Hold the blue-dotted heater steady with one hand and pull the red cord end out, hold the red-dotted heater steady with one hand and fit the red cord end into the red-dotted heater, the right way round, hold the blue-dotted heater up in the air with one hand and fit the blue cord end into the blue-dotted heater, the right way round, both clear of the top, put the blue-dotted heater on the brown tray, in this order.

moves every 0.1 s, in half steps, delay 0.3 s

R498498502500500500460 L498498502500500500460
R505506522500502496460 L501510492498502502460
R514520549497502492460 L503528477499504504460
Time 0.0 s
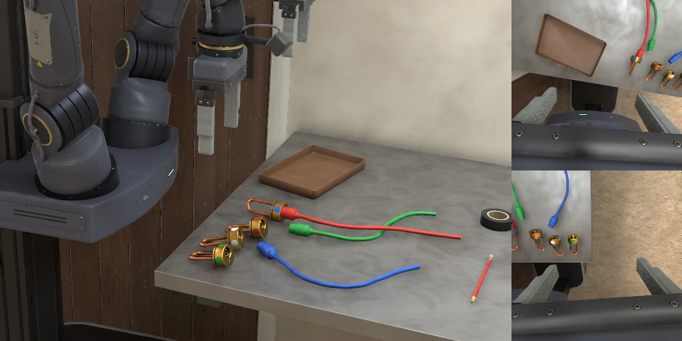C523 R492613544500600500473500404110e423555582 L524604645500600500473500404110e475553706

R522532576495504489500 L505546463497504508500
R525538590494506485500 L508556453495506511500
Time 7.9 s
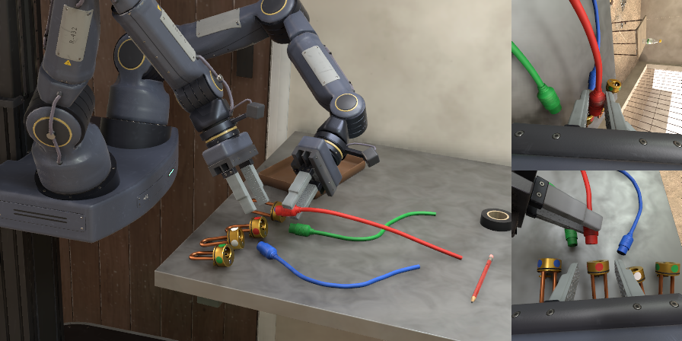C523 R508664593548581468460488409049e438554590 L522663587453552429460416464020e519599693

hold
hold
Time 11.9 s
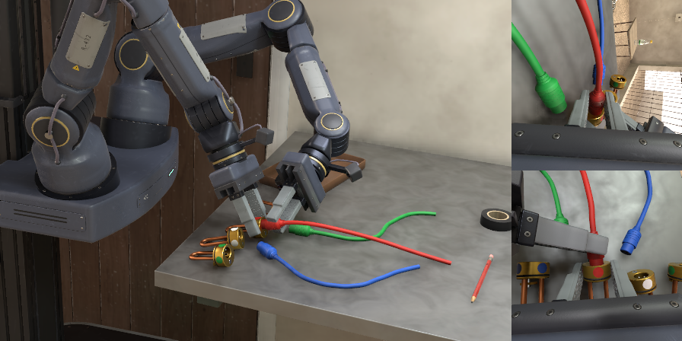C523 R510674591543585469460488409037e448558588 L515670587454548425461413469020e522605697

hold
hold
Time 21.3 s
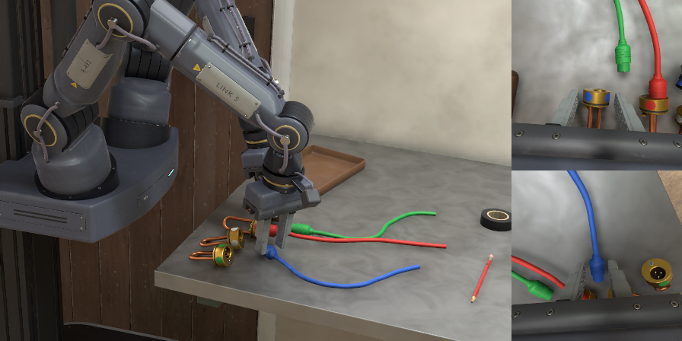C523 R514673573491599513417500444031e455571574 L519673609525596488456500410049e473567668

hold
R498498502500500500469 L498498500500500500460
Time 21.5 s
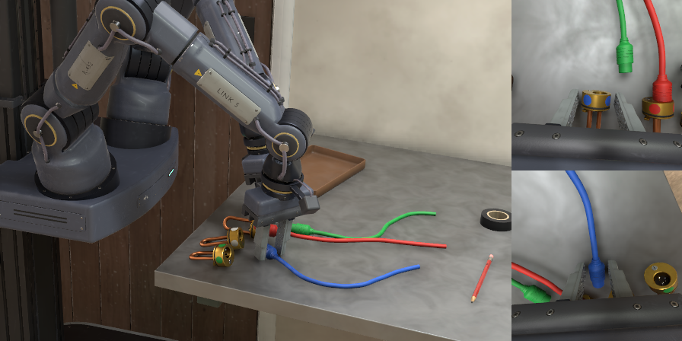C523 R514677573491599512417500444031e456571573 L519676609524596488456500410049e474568667

L498498500500500500460
L498498502500500500460
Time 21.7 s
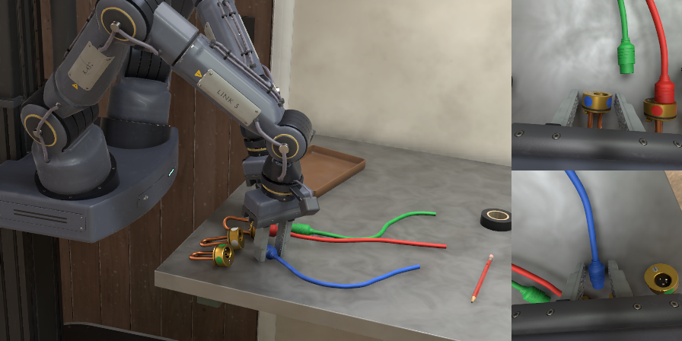C523 R514677573492599512417500444031e456572573 L519677609524596488456500410049e474568667

hold
L498498502500500500463
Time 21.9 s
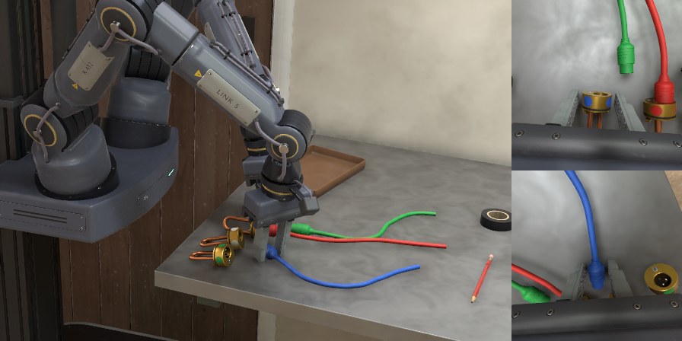C523 R513677573491599513417500444031e456572573 L519677609524596488456500410049e474568667

hold
hold
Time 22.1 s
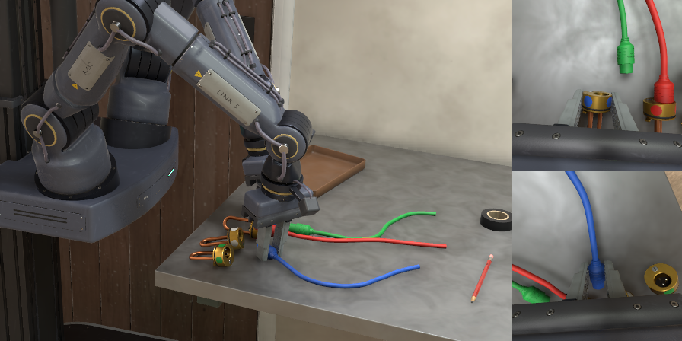C523 R514677573491599513417500444021e456572573 L519677609524596488456500410037e474568667

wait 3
R500472502500500498500 L500472500498500502500
R500448502503500494500e471484498 L498448498495502505500
R500448504510500485500 L495444493485506512500
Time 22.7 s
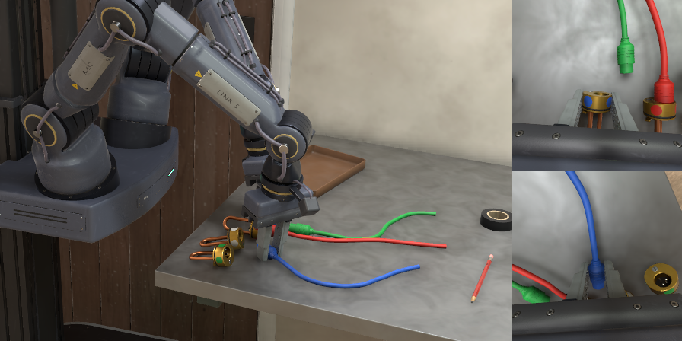C523 R514677573491599513417500444021e456572573 L519677609524596488456500410037e474569667

R500464502517502476500 L490456485478512521500
R504472501520502469500 L489466477475514525500
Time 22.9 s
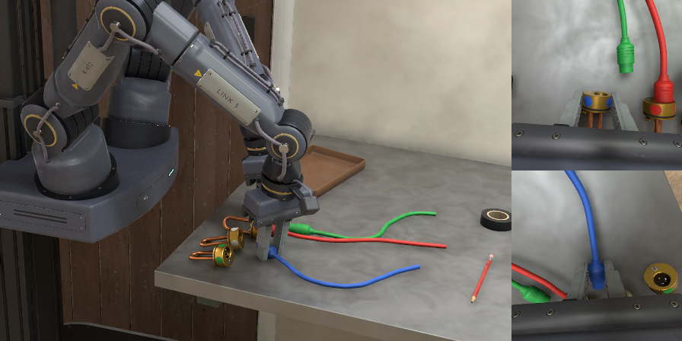C523 R514675573492599513417500444021e455571574 L519675609524596488456500410037e474568668

R504472500522502469500 L488470471473514526500
R504472500522502469500 L486476468473514526500
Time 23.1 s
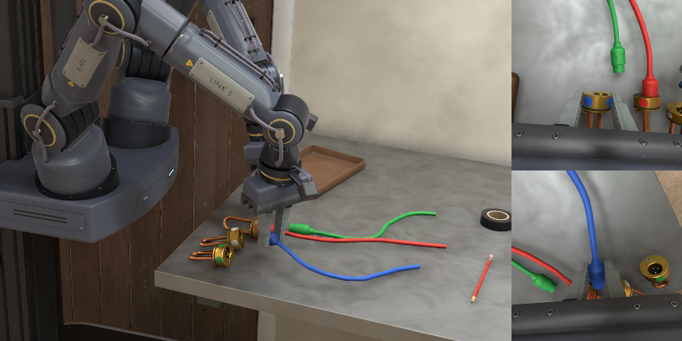C523 R514670573495599514417504444021e450568573 L519670609522596485455496411037e476565673

R506472499522502467500 L486476466473514526500
R506472499522502467500 L484478468473514526500
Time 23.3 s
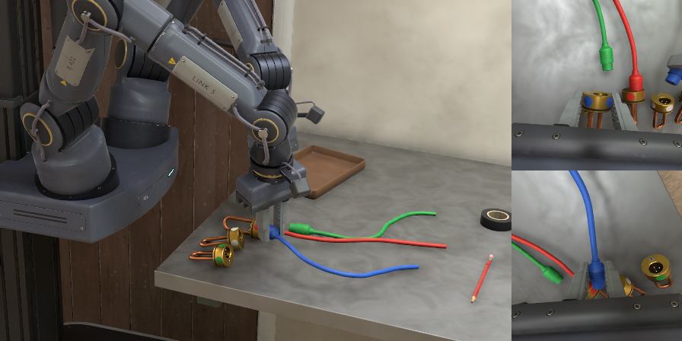C523 R514667573508597523418519445021e445567571 L517665606510596474451482415037e482565679

R506472499522502469500 L486478468473514526500
R506472499522502469500 L486478466473514526500
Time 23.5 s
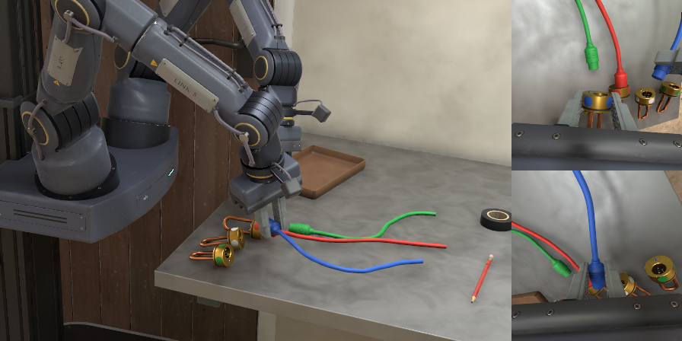C523 R515664573519593531421533448021e439566569 L516663602500593464449469420037e488566684

R506474499522502467500 L484478466473514526500
R504472500522502467500 L484476466473514528500
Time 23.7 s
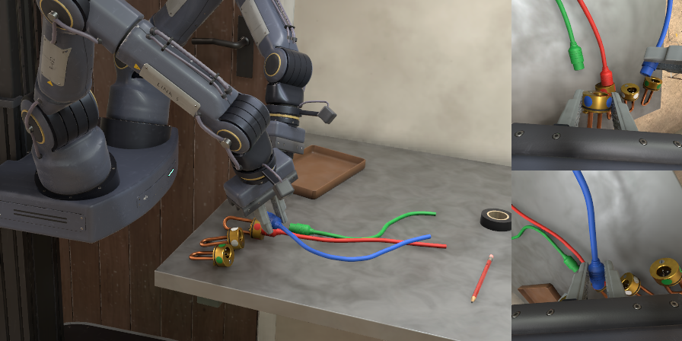C523 R516661573529588538425546452021e435567567 L515661598489589456449457426037e494569687

R506472499522500469500 L486476468473514526500
R506472499522500469500 L486476468473514526500
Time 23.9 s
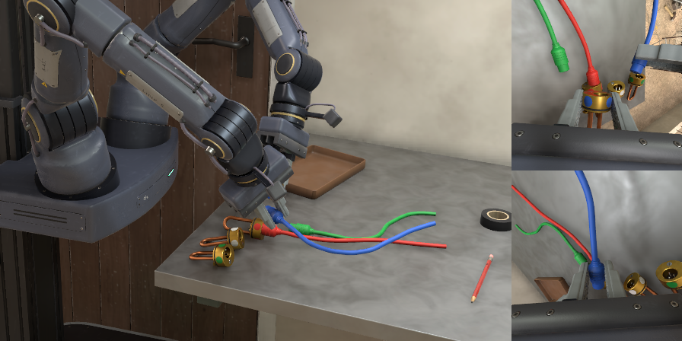C523 R516658572539581544431557456021e431567564 L513659595479583449449446433037e500573690

R506472497522502467500 L486478468473514526500
R504472500522502467500 L484476468473514526500
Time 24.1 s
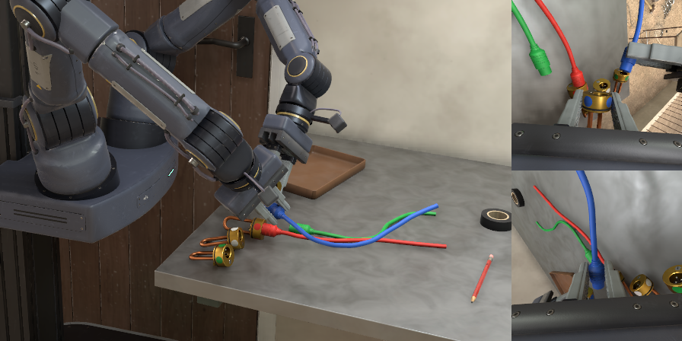C523 R517656572549571550438569462021e427569562 L512656591468575442452435441037e506579691

R504472500522502467500 L484476468473514526500
R504470500522502469500 L484478470473514526500
